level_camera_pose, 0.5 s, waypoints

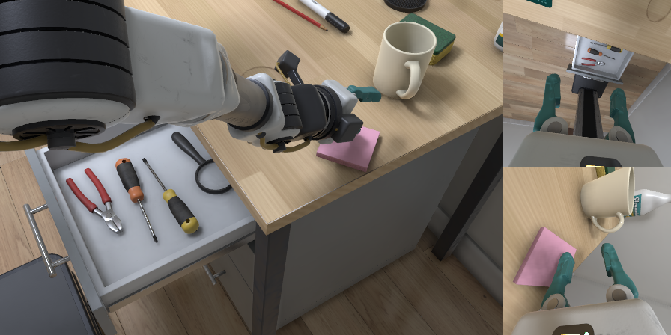R 160 522 510, 69 50 52, 40 -87 30, 40. L -213 324 707, 0 100 0, 51 0 -86, 72. Camera 1336, 1 79 62, 100 -1 0
R540630377569550552540413530040 L447581427500600500551500414072

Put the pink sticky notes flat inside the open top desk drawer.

R540635378569550553540413530040
